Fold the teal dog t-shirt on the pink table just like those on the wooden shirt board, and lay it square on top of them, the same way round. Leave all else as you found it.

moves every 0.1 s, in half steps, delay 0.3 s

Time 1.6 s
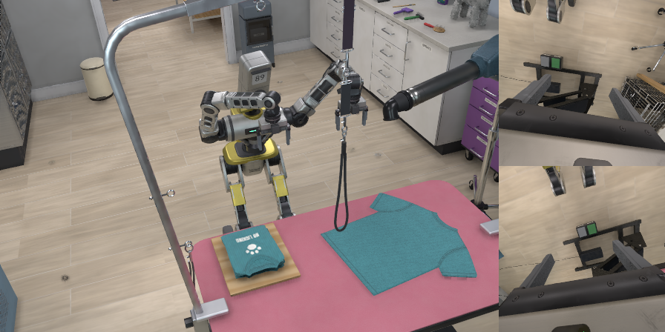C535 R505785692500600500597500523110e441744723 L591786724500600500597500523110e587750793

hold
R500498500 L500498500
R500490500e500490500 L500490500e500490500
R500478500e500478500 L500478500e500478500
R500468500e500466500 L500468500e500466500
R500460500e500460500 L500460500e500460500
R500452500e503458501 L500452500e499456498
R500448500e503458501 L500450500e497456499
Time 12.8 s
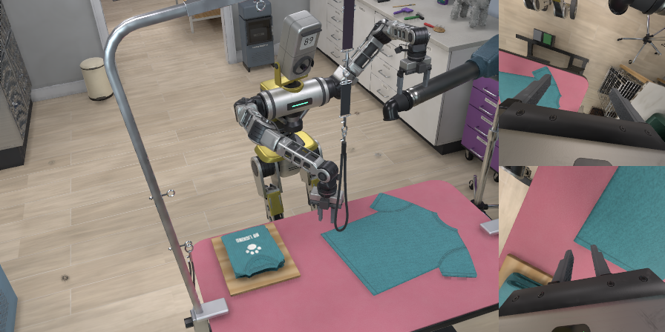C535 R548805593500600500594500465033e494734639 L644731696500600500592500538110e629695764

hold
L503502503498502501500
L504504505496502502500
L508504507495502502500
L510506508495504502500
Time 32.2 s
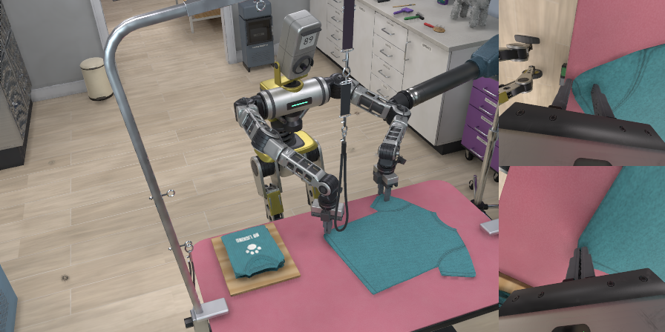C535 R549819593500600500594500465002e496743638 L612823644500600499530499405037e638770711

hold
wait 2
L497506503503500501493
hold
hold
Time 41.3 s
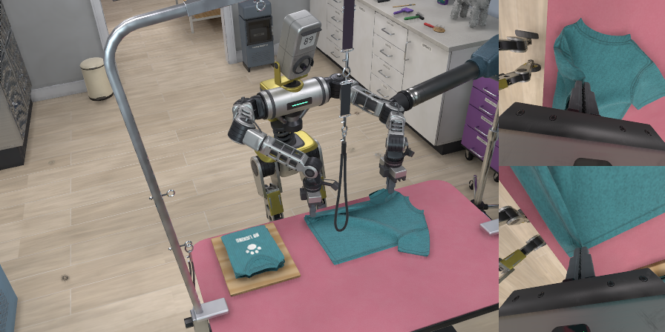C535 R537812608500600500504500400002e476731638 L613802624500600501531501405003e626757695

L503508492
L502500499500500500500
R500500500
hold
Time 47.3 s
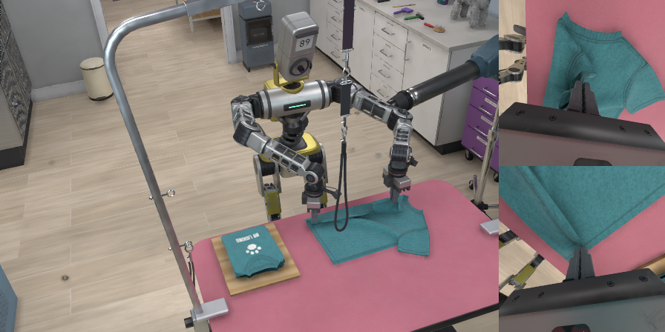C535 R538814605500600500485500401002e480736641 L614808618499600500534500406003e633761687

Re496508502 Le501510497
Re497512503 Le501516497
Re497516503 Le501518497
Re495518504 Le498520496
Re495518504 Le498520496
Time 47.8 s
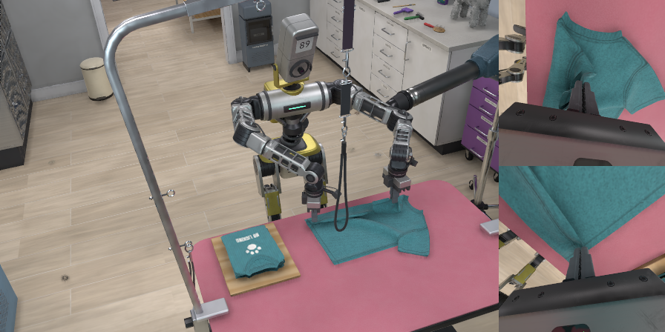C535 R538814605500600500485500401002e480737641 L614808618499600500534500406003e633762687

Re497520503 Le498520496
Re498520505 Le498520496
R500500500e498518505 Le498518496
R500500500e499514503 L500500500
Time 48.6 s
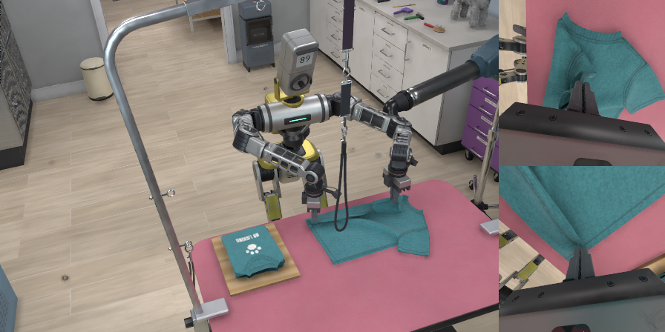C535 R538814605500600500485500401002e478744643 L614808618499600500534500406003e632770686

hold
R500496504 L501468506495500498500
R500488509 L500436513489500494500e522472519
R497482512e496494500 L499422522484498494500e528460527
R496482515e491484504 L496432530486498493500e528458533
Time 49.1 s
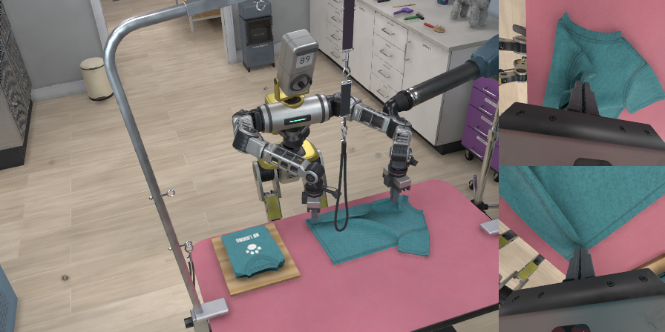C535 R538814605500600500485500401002e478745643 L614808618499600500534500406003e632770686

R498486514 L494444536487500495500e530462537
R499488516500502500500 L492452541487500495500e528472538
R497488521 L489460553487500495500
R496488524 L485466564487502495500e531482549
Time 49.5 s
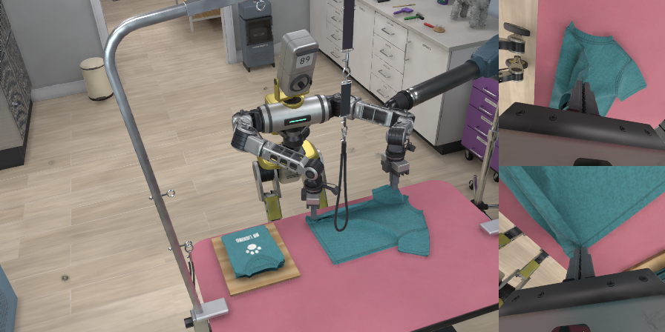C535 R537811607500600500485500401002e477743644 L614794622504599490534489407003e637763691

R495490522 L483474574487502495500e533478558
R495492522 L481484575488502497500
R497496521 L482506567493502499500
R496500520 L486526555
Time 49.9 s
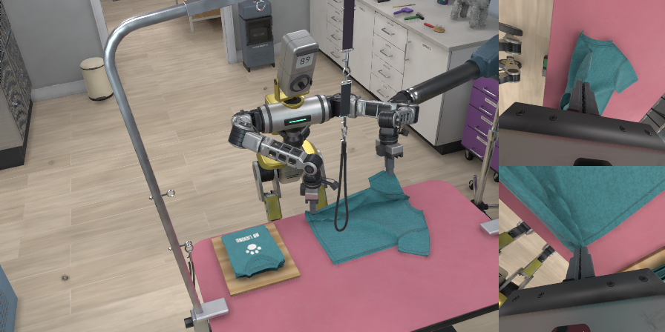C535 R537809611500600500484500401002e474740645 L612785633507598480533478408003e644758700

R496500515 L488536541502502499500
R498500510 L492534526
R500500500500504500500 L501520502503502501500
R503502492500508500500 L509508476508500503500
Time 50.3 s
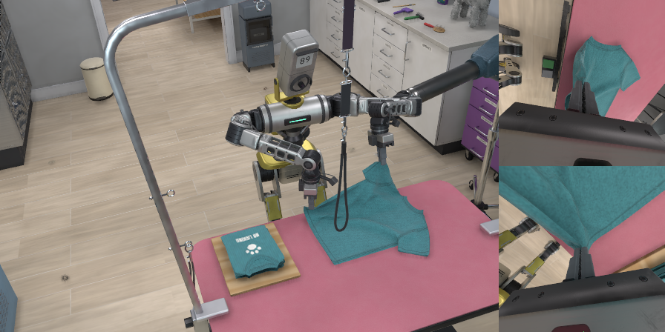C535 R536807616500600500484500401002e472738646 L608785647509596474532472409003e650758711

R503502483500508500500 L515500451511498504500
R505502478500508500500 L520502438508498503500
R507504473504510498500 L522506433508498503500
R507506468508512498500 L523514430508498503500
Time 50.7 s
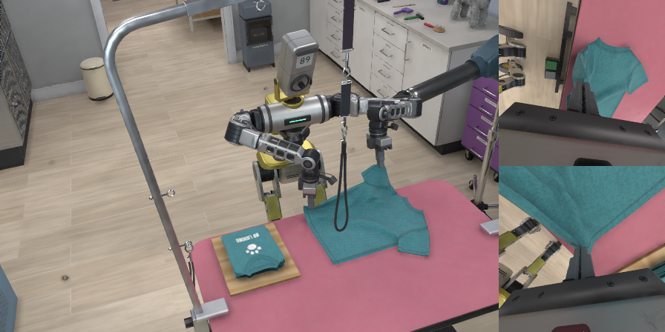C535 R536807616500600500482500402002e471738646 L608790648508597476531475408003e650760711

R506510464508512498500 L524524427510496502500e469496451
R506514464507512497500 L523532426510496502500
R507516468507512497500 L521538431509498505500
R506518471509512496500 L520546438509498505500
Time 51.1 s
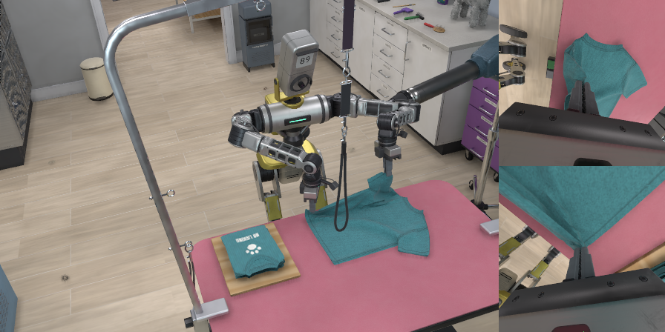C535 R537808611501600503475503403002e475741645 L612791635505599484533483407003e645760702

R506520475510512498500 L519554445511498504500
R505522478507512497500 L513558452510498502500
R505522482507512497500 L509558463507498501500
R502524486507512497500 L509556472505496502500
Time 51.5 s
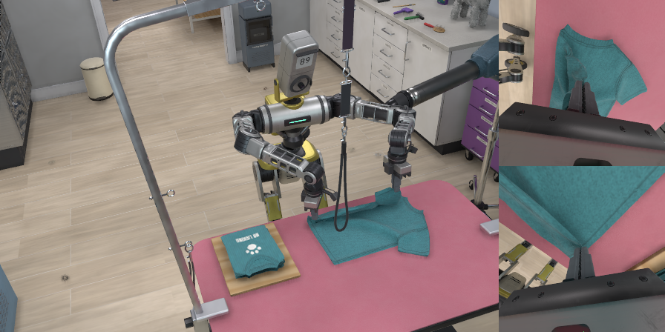C535 R538811604504600509466510406002e480747643 L617799620502600492535492407003e638762691

R502524490509512496500 L506556480
R503524492509512496500 L504552485503498501500
R500514496 L503532492
R500506500
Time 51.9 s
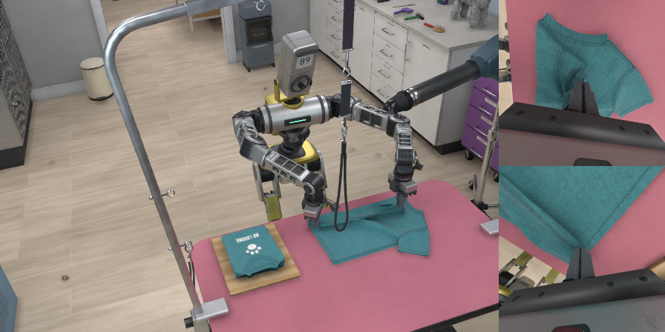C535 R539816600507599515459516410002e484753642 L620811612501600499537498407003e630766683

hold
hold
hold
hold
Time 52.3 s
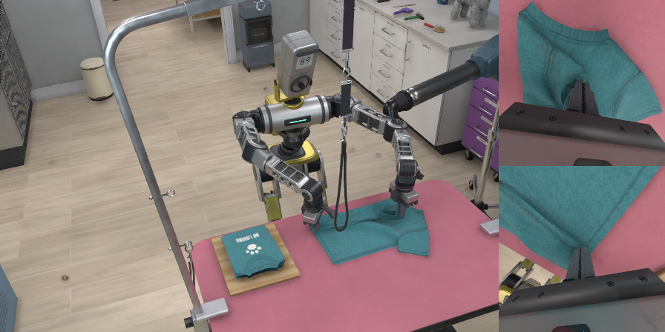C535 R540820599510598518454521413002e486757642 L620819610500600500538500407003e627769681

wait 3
R499500498498500501510 L500500500501500502510
R499500498496500502514 L499500498501500502515
R499500498496500502500 L500500496
R499500498496500502503 L498500492499500498503
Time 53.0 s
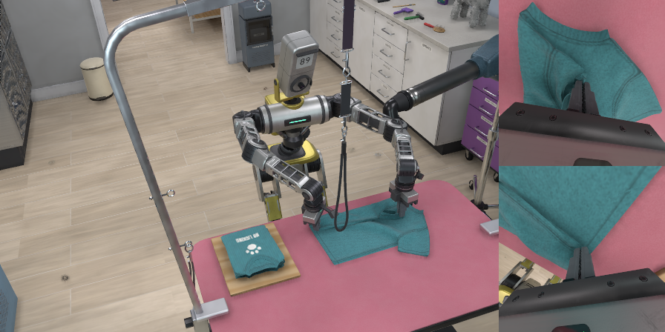C535 R540820599510598518454521413002e486757642 L620818610500600500538499407003e628769681

R497498493493500503500 L500498487497502497500
R494496487489500505503 L504498480492504497503
R494494483488500508500 L506496475489504496500
R496492482487500506503 L507494473489506494504
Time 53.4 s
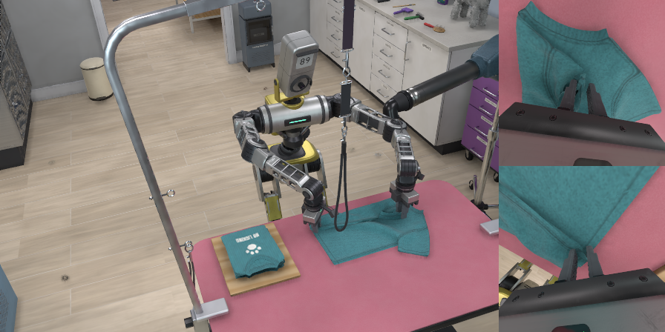C535 R539820598508598516454518413019e485756642 L620818609500600500538500407021e626769681

R502488479487502500500 L506486471489516494500e494484496
R503482477488502492500 L505480473486524493503
R506476475488502488500 L505470473486528493500
R507474473488502488504 L506466475488528492504
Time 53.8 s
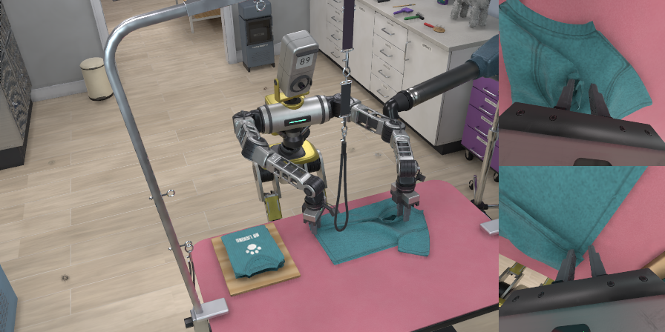C535 R538818595504600507454508412025e486754642 L621818604503600493535493406028e625768680

R511472471488502488500 L504460474488528492500
R510472469487502486500 L504462474487530491503
R506478471488500488500 L505470473487530491500
R506484475491500489500 L504480476490526492500
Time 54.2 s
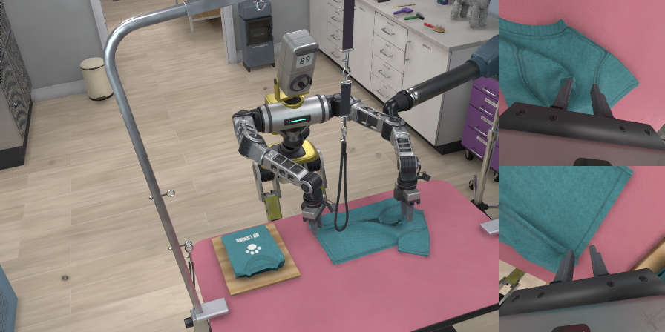C535 R539814590511599498453503412029e483751642 L622812598505598483516482403035e625765679

R506492484494502492500 L502490486493516494500
R502498495497502497503
hold
R500500500500500500500
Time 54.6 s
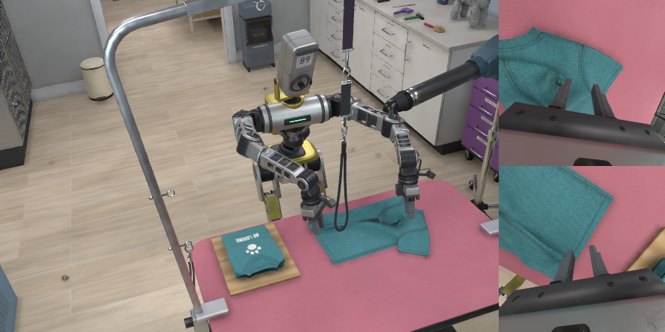C535 R541809584520597490452500412029e481750642 L623805593507596473494474404038e624763679

hold
hold
hold
R501500493498500495500 L502500490497512493503
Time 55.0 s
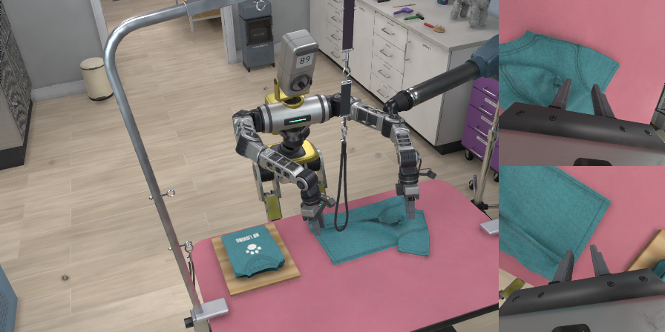C535 R541809583521597488452500412032e481750642 L623805592507596472491472404038e624763679

R503500483495500489500 L504500480494524483500
R503502477492502488500 L504502476494530477500
R505502478492502488500 L504500476494530477500
R506500480492502488500 L504500476492530477500
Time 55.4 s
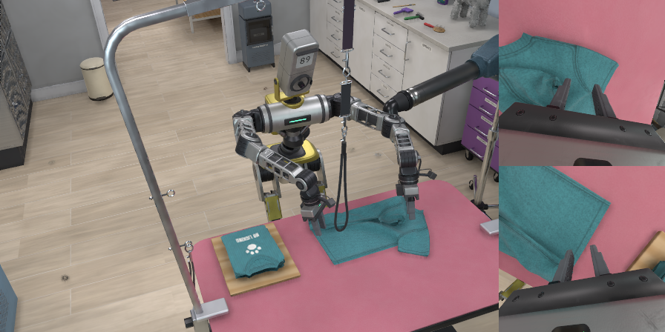C535 R542809582524596487452500412032e480750642 L624805591509595470484471405041e624763679

R505498478492502488500 L503500477492530477504
R503500479493502490500 L503502477492530477500
R503500479495502489500 L503502479494530477500
R504500480494500487500 L505502478495528478500
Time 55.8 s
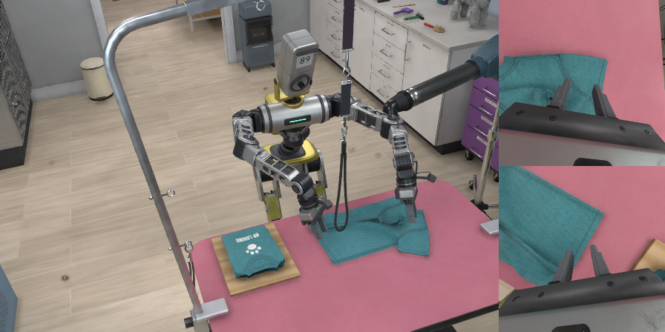C535 R543809577532593481450499413032e478752642 L625805586517591462459471413045e623763678

R504500480492500488503 L503500479493528479503
R502502481492502488500 L503502479492528477500
R502502481492502488500 L503504479492530477500
R501502484492502488500 L503504479494530477500
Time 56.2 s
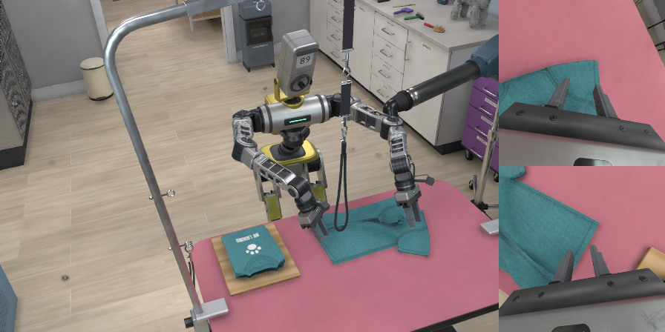C535 R544809573539589477450500414032e476754641 L625805581523586453437476426048e623764678

R501502484492502488500 L503502479494528477503e504502505
R501502484494502487500 L504504480493528479500e506500504
R501502484494502487500 L504506480493530479500
R500504485492502488500 L504508480492530477500
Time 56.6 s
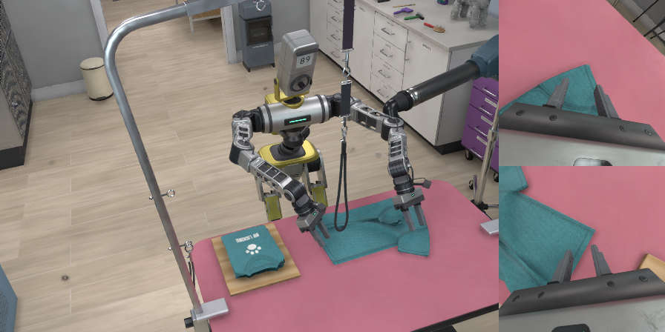C535 R544809569546584472448499414035e473756641 L626806577525579444419485443051e624765679

R500502487493500490500 L502506481493528479500
R501502493495500494500 L501502488496516486500
R501500497
R498500501500500500500
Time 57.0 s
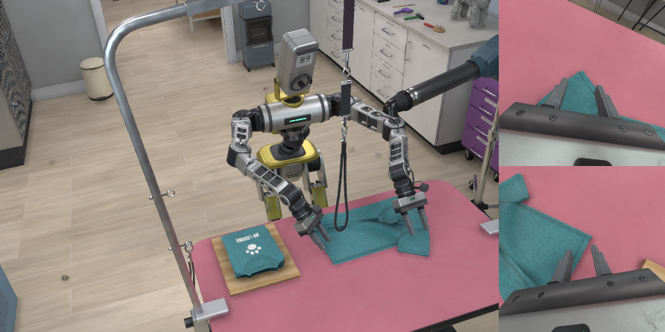C535 R544810566553578467447500415035e471758640 L627807572524571434407497462051e625766680

hold
R503502497 L501504497
R518514485499504498500 L503518483497500499500
R531528472498508496500 L505534467496500500500
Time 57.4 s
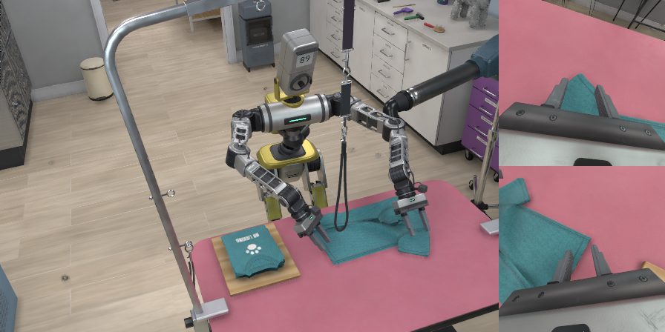C535 R544810565555576466447500415035e470759640 L627807571524569432406500467051e625767680

R536532468498510495500 L507542462495500498500
R531528471495510494500 L507538466495500498500
R520524477495510494500 L504530476493500499500
R515522484496508495500 L503524483493500499500
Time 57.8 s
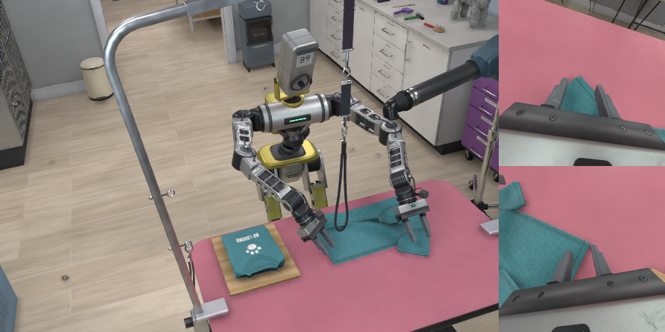C535 R548814561555575463444500417035e475763640 L628812567524568431406500467051e622769677

R507518490 L504522489497500497500
R502514495 L500518496
R501514497500502500500 L499516498
R502514499 L499512498
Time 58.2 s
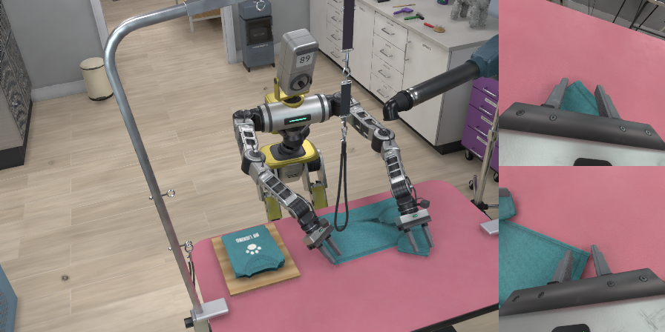C535 R553819557555572458439500420035e484768641 L629818562525565428406499467051e614774674

R500510500 L502510499
R499508498 L502506499
hold
hold
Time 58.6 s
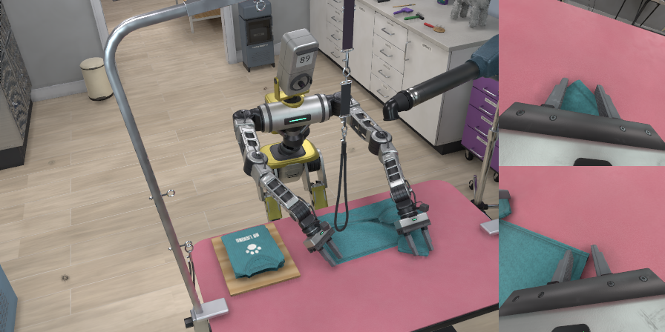C535 R553822557555572457439500421035e486771641 L629821561525564428406500467051e611776672

R500506500500500500495 L500506500500500500492
R501506502500500500491 L500506500500500500490
R501506502 L500506500501500502490
R501506502501500502495 L499506498501500502490
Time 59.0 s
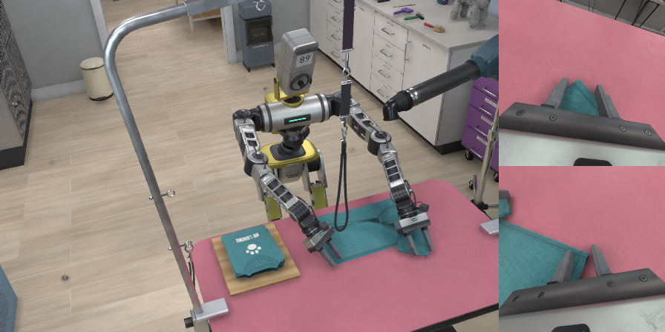C535 R553822557555572457439500421031e486771641 L629821561526564428406500467051e610776672

R503506503
R503506501501500502497 L497506499501502502496
R503506503
R502506504500500500496 L496506500500500500493
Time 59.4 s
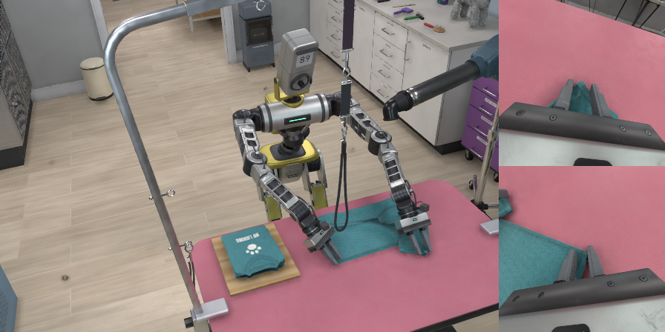C535 R553822557555571457439500421021e485771641 L629821562526564428406500466031e611776672

R502506504
R503506503501500502496 L497506499501500502494
R504506505 L497506499
R503506503501500502497 L497506499503500501495
